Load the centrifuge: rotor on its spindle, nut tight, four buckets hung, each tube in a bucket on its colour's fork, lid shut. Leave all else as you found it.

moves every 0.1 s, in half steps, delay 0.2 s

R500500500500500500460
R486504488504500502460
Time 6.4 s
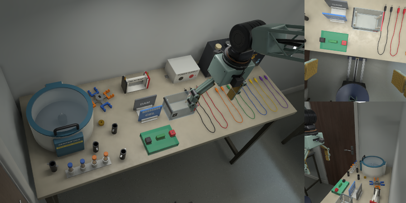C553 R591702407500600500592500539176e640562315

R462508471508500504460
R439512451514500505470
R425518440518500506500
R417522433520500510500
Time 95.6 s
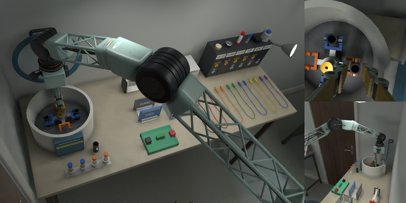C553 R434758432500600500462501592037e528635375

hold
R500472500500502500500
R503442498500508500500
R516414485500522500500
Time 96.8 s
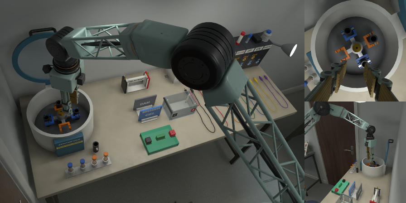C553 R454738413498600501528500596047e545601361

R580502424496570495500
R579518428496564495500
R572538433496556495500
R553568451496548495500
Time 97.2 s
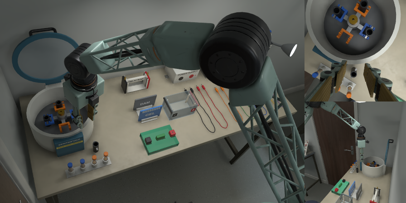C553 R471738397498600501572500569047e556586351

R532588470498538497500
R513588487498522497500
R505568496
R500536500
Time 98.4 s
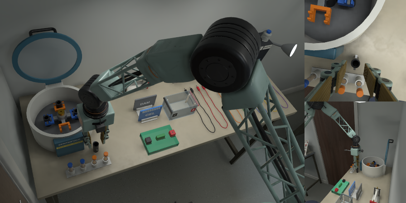C553 R481763387500600500591500542047e551590351

R500520500
R500506500
hold
R500500500500500500470
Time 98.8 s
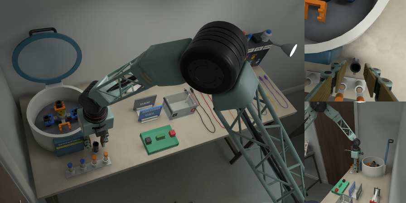C553 R481769388501600500591500542047e548594353

hold
hold
hold
hold
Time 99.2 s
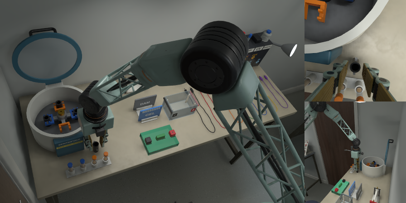C553 R481769388501600500591500542033e548594353

hold
hold
hold
R500468500
R500434500500498500500
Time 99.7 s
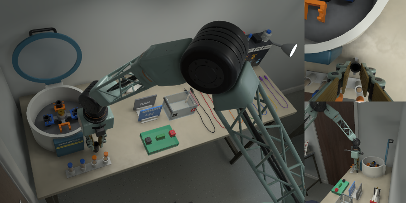C553 R481769388501600500591500542026e548594353

R499398498500488500500
R494390502500472500500
R485384507499448498500
R473388514499430498500
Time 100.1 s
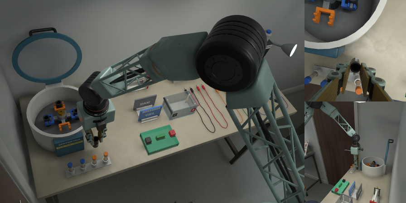C553 R481754388499600500588500547026e554587350

R450412521499420498500
R435436528499416498500
R420464534499416498500
R413486538500416500500
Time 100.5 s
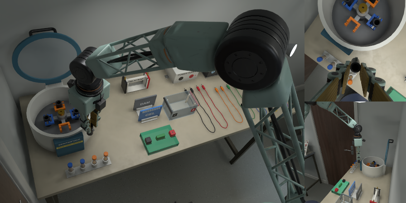C553 R474733391500600500554500584026e560580346

R408512542501414502500
R408540542501416504500
R420560534501426504500
R450570521502448506500
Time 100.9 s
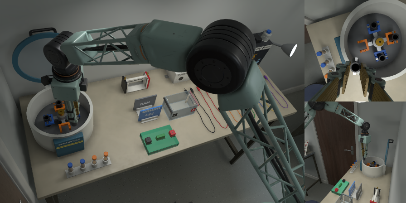C553 R456731399502600499495501600026e550591351

R479562509502470506500
R495534504502486506500
hold
hold
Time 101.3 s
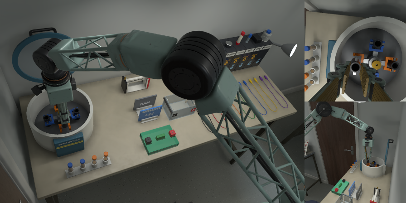C553 R447743403501600499462501593026e540604356

hold
R499522498
R500542497
R499560498
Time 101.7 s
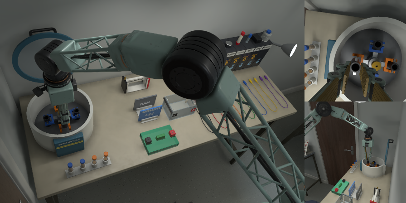C553 R447744403500600500461500592026e540604356

R502558499
R500548500
R500534500
R500514500
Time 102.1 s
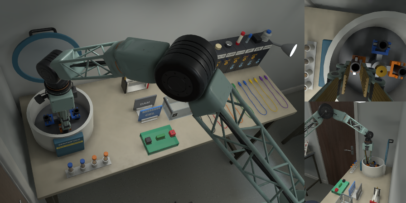C553 R447756402501600499461501592026e537609357

hold
hold
hold
hold
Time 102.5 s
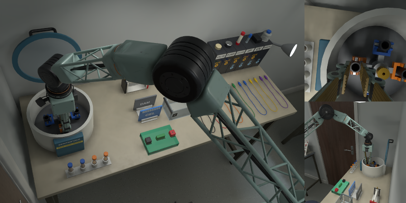C553 R447758402500600500461500592026e536610358

hold
hold
R500502500500502500511
hold
R500502500500500500500
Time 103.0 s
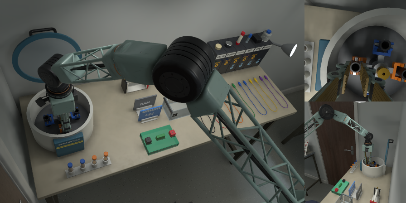C553 R447758402500600500461500592026e536610358

hold
hold
hold
hold
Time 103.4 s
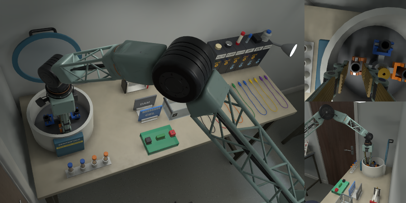C553 R447759402500600500462500592037e535610358

hold
R500496500
R500474500
R502448499500504500503
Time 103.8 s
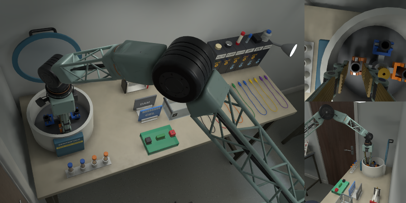C553 R447758402500600500462500592037e535610358

R505426483500510500500
R508424465500516500500
R516444439500522500500
R523470416499526498500
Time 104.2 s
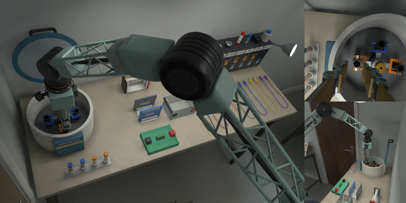C553 R448747400500600500466500594040e539605356

R526490403500530497500
R528496399500532497500
R529500398498532497500
R526506401496530498500
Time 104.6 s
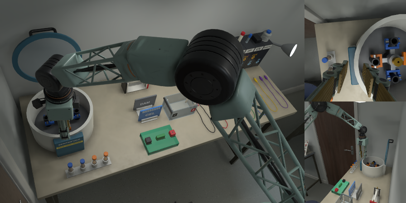C553 R452741383499600501486499599040e544594345

R523526416496526498500
R518546432499522498500
R510558461498516497500
R505554483496510498500
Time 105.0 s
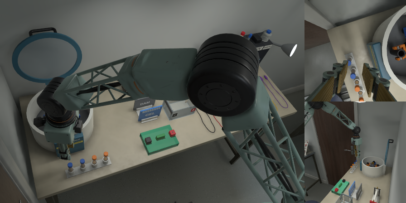C553 R457744364499600501507499600040e547588334

R503532498
R500512500
hold
R498500501500500500500
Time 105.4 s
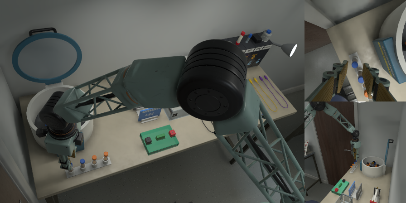C553 R459753360500600500513500599040e543591333

R500500500
hold
R500504500
R502520499
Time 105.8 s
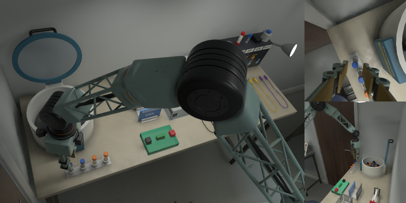C553 R458753360500600500513500599040e543591333

R502538499
R502544499
R499536498
R500518500
